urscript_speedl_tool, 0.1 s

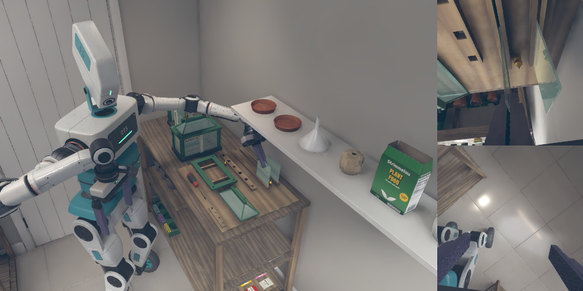R -332 817 797, 0 100 0, -32 0 -95, 128. L 226 1030 1350, 34 67 -66, 88 3 47, 2. Base. Camera 1159, 0 56 83, 100 0 0

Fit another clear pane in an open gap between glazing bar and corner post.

speedl(in_tool([0.000, 0.000, 0.000, 0.00, 0.00, 0.00]), a=5) # right
rq_move(0) # right
speedl(in_tool([-0.054, -0.007, -0.097, -0.02, 0.04, 0.14]), a=5) # left
rq_move(255) # left
set_base([0.000, 0.000, 0.00])
